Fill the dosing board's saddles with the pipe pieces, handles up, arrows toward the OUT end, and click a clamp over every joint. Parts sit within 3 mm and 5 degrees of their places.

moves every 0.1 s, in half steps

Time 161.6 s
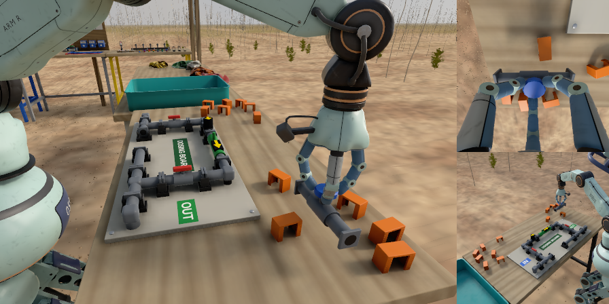C526 R541567348500600501529500596034t500478646i523513646m478513646e459481366

R413442576497500503500t500521490i475485486m526485485
R407452581497500503500
R404460584498500506500i475486486
R404468584498500506500
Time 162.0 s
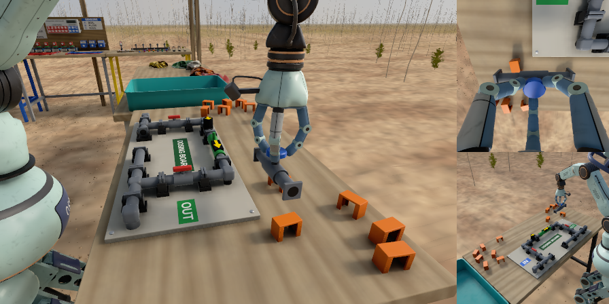C526 R519556368497600498529503596033t500478646i523513646m479513646e443459376

R403474586498500506500
R400478589
R402482587499500504500
R400484589498500506500
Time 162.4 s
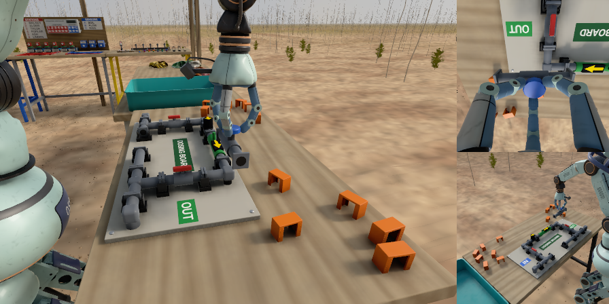C526 R497551386495600496529505595033t500478646i523513646m479513646e426447385

R403488589498500506500
R403490589498500506500
R402492587
R402496587499500504500
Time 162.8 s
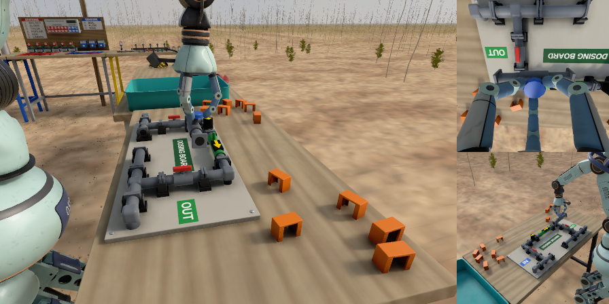C526 R475549406493600494529508595033t500478646i523513646m479513646e411440389

R403498589499502504500
R403502589498502506500
R400506589498500506500
R402508590499500504500
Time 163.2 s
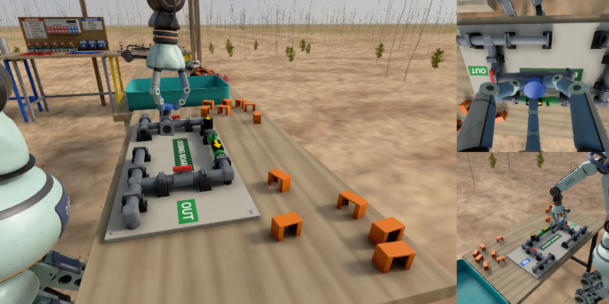C526 R454550424491599491529511595033t500478646i523513646m479514646e401437390

R402512590499500504500
R406520586499500504500
R414528579499500504500
R436534561
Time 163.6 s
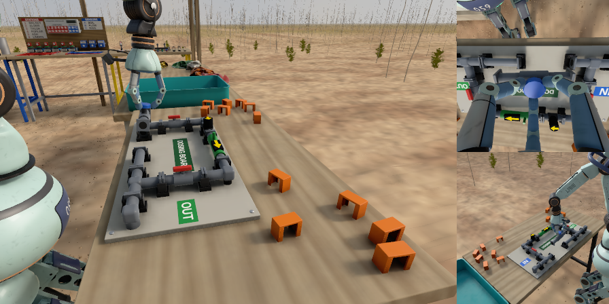C526 R437554440490599490529513595033t500478646i523513646m479514646e399437394

R458538541499500504500
R479534522
R494524508
R502512501
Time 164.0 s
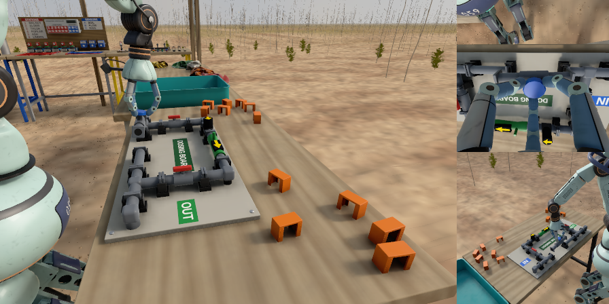C526 R431561445488599489529514595033t500478646i523513646m479514646e402439400

hold
R500500500
hold
hold
Ri474487487m526485485
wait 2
R497502500500502497500
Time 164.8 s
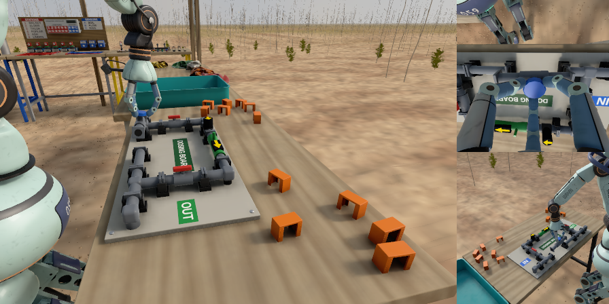C526 R431561445488599489529514595033t500478646i523514646m479514646e402439400

R495506503499502494500
R495514506498502496500
R495520509496502499500
R499522507497500503500
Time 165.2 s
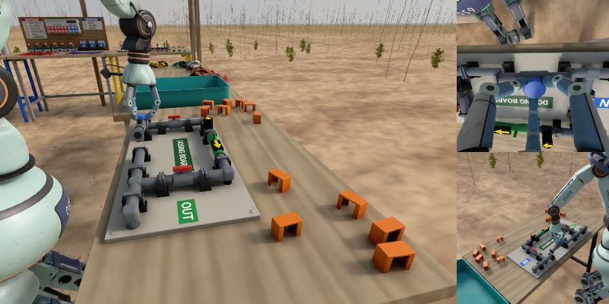C526 R430565447490599487531515594033t500478646i523514646m479514646e403440402

R502522504505500507500
R505518497511502509500
R508514494514502511500
R508512496512500507500
